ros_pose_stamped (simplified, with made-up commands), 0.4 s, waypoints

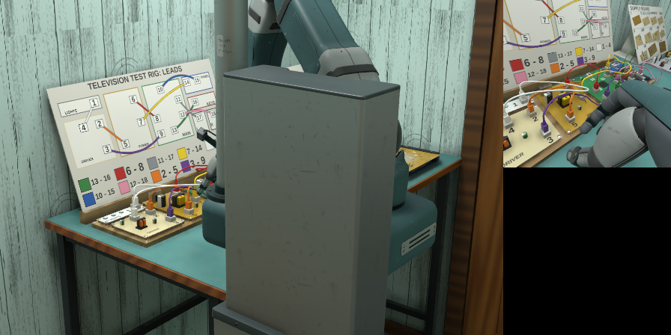R 243 541 136, -29 49 -82, 86 51 0, 12, tips 15 28 124, 15 66 126, 6 44 75. Base. Camera -882 -567 698, 72 62 -31, 65 -76 0
pose: {position: {x: 0.2431, y: 0.5409, z: 0.1356}, orientation: {x: -0.474, y: -0.828, z: -0.148, w: 0.259}}
gripper: {position: 0.0119}
thumb: {thumb_x: 0.0151, thumb_y: 0.0279, thumb_z: 0.1242}
index: {index_x: 0.0153, index_y: 0.0656, index_z: 0.1255}
middle: {middle_x: 0.0064, middle_y: 0.0440, middle_z: 0.0749}
base: {forward: 0.0000, left: 0.0000, turn_left: 0.000}

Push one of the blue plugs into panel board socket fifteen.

pose: {position: {x: 0.2443, y: 0.5410, z: 0.1353}, orientation: {x: -0.475, y: -0.828, z: -0.147, w: 0.259}}
gripper: {position: 0.0120}
thumb: {thumb_x: 0.0153, thumb_y: 0.0273, thumb_z: 0.1242}
index: {index_x: 0.0152, index_y: 0.0659, index_z: 0.1255}
middle: {middle_x: 0.0064, middle_y: 0.0437, middle_z: 0.0750}
base: {forward: 0.0549, left: 0.0001, turn_left: 0.004}
